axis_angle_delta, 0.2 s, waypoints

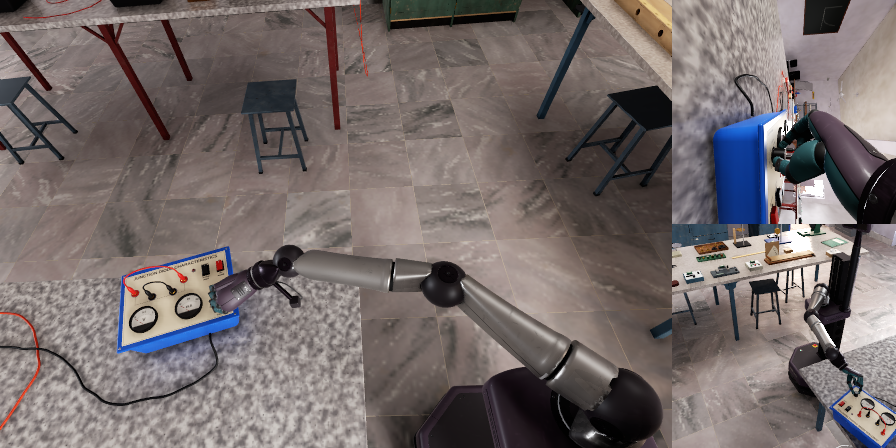R 342 801 110, 32 70 -64, -80 56 21, 6, tips 15 31 124, 16 59 125, 6 45 63, -10 43 56, -22 42 51. Camera -56 446 956, 59 5 -81, -1 -100 -7

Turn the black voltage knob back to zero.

position: 0.3 0.1 0.0; rotation: 0.51 -0.28 0.82 9.2; gripper: 0.0; thumb: 0.1 2.6 -1.0; index: 0.5 -2.6 -1.2; middle: 0.0 0.0 0.0; ring: 0.0 0.0 0.0; little: 0.1 -0.1 0.1
